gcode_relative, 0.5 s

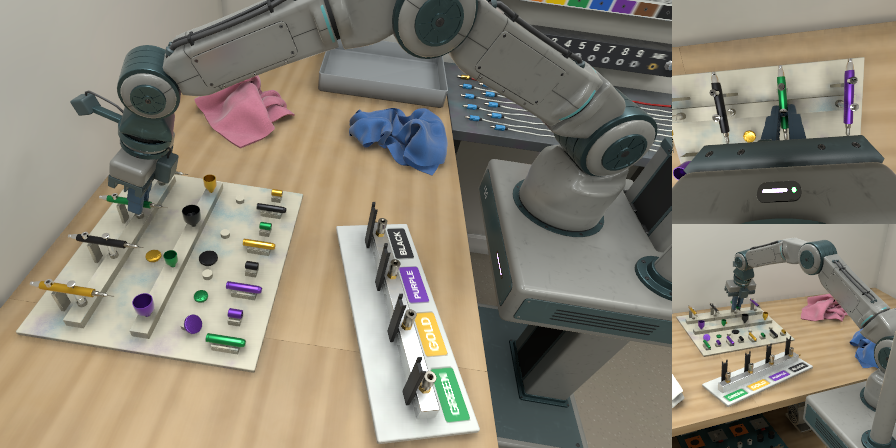R 778 178 856, 30 0 -95, 1 -100 0, 11. Base. Camera 441 654 1341, 3 -72 -70, -99 -13 9

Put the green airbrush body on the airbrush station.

G91 G1 X-0.8 Y0.5 Z25.0 A0.0 B0.0 C0.0 S0.0
